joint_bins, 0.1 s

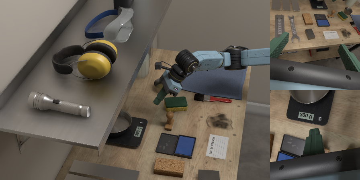R joints 16 58 1 103 -132 81 31, 490 -506 130, 56 -12 -82, -33 -94 -8, 0. L joints 46 40 -25 136 -101 75 9, 378 73 303, 35 -80 -49, -91 -42 4, 110. Torso joints 356. Camera 1250 684 1278, -38 -69 -61, -87 49 -1

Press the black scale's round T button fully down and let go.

140 124 118 117 125 135 127 0 128 128 128 128 128 128 128 255 128
